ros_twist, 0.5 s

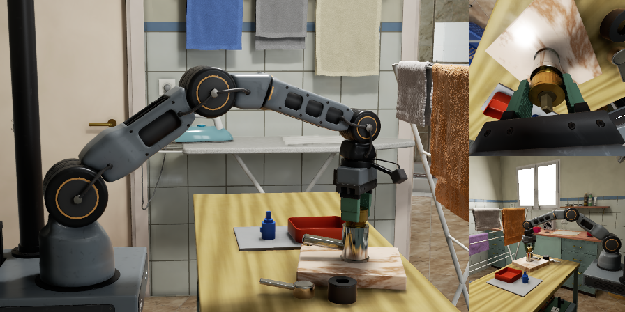R 628 139 135, 0 0 -100, -60 -80 0, 49. Base. Camera 272 -1264 493, 7 98 -16, 100 -7 0

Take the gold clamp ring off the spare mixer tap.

twist: {linear: {x: 0.000, y: 0.001, z: 0.001}, angular: {x: 0.01, y: 0.01, z: 2.05}}
gripper: {position: 0.039}
cmd_vel: {linear: {x: 0.000, y: 0.000}, angular: {z: 0.000}}
